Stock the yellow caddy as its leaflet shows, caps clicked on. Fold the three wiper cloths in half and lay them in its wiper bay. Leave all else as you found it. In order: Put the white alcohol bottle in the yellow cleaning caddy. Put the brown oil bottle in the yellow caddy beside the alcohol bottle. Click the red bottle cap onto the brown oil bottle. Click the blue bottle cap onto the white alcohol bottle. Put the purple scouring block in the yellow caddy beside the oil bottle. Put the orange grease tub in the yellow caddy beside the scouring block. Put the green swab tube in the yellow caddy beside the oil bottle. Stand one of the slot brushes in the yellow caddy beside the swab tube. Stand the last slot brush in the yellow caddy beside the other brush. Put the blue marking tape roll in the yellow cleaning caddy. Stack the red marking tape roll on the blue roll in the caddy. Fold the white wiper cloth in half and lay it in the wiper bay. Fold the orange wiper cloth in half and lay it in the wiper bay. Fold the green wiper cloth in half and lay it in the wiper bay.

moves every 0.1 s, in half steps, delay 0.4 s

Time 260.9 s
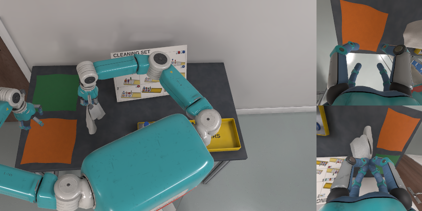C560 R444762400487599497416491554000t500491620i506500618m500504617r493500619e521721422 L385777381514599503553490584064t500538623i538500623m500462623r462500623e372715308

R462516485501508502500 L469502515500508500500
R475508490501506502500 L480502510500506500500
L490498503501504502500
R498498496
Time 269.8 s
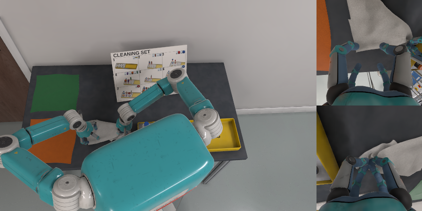C560 R481833397486599499424490564000t500491620i505500618m500504617r493500619e549758430 L443823383523597506545483588064t500539623i539500623m500462623r461500623e382743333

hold
hold
L500502500
L502506499
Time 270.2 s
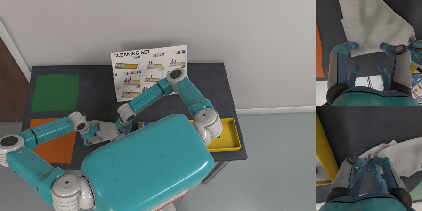C560 R481833397486599499424490564000t500491620i505500618m500504617r493500619e548758430 L445828384523597507545483588065t500539623i539500623m500461623r461500623e385747335

L504512498
L503516501
L504518503
L504516503
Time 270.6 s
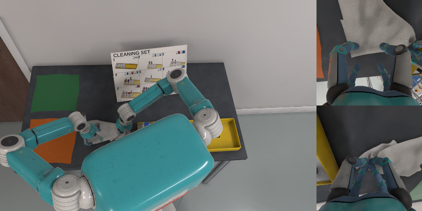C560 R481833397486599499424490564000t500491620i505500618m500504617r493500619e548758430 L445828384523597507545483588065t500539623i539500623m500461623r461500623e385748335

L503516501
L502518499
L501514497
L501508497
